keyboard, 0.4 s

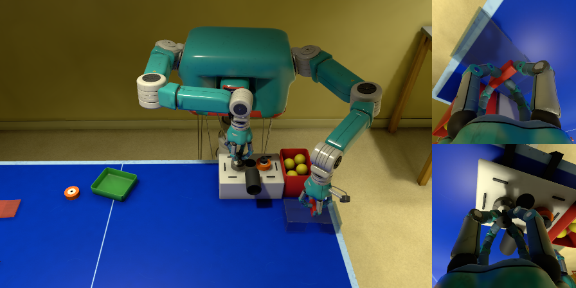R 77 869 949, 0 100 0, 87 0 -49, 20, tips 0 -16 122, 17 0 122, 0 17 122, -17 0 122. L 309 934 776, -1 100 -1, -1 -1 -100, 49, tips 0 29 122, 14 0 117, 0 -33 122, -9 0 114. Base. Camera 1773, 0 65 76, 100 0 0

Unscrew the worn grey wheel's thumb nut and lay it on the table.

R> a49 r28 s1 e6 x15 L> x15 middle 0 0 1
